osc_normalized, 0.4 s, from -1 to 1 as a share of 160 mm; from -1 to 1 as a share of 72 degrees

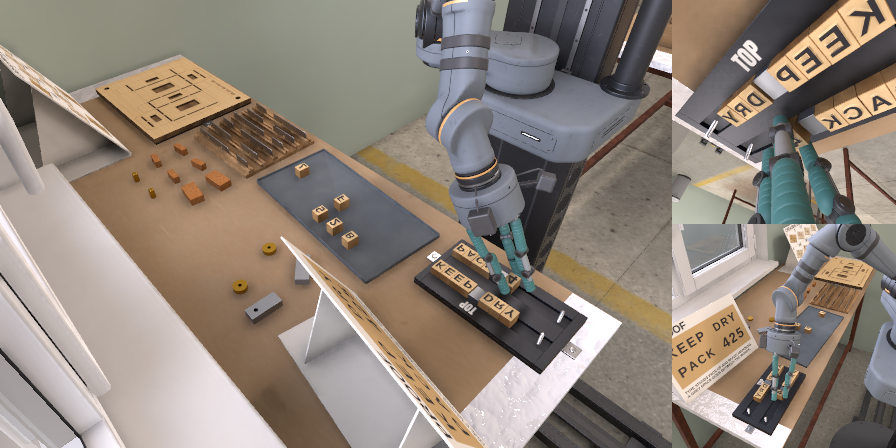R 386 248 842, -12 46 -88, -6 -89 -46, 31. Base. Camera 948 442 1474, -48 -55 -69, -74 68 -3

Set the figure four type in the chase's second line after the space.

[-0.017, -0.016, -0.025, 0.000, -0.098, 0.003, 0.60, 0.000, 0.000, 0.000]
